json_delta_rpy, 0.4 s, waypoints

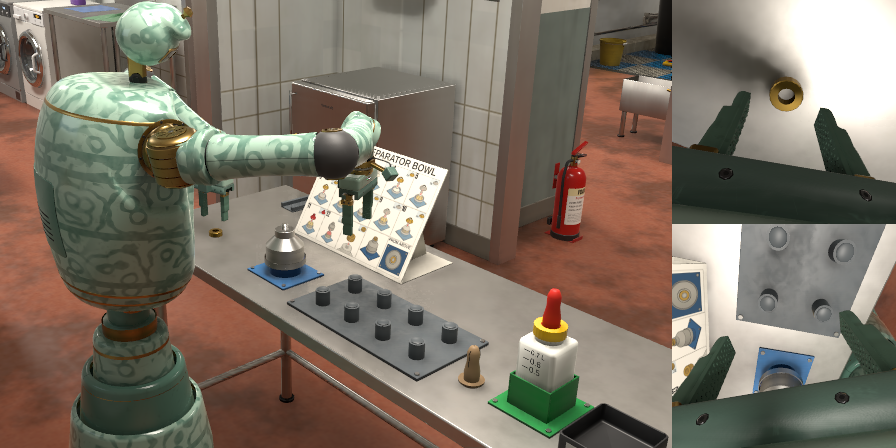R 473 -242 194, 0 1 -100, -81 -58 -1, 97. L 330 286 54, 1 0 -100, 50 -87 0, 60. Base. Camera -401 -1679 873, 46 80 -38, 87 -49 1

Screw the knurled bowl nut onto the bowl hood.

{"right": {"position": {"x": 0.0, "y": 0.0, "z": -0.1}}, "left": {"position": {"x": -0.6, "y": -4.2, "z": -46.5}, "rotation": {"roll": 0.2, "pitch": 0.0, "yaw": 0.0}}, "base": {"forward": 0.2, "left": 0.3, "turn_left": 0.0}}
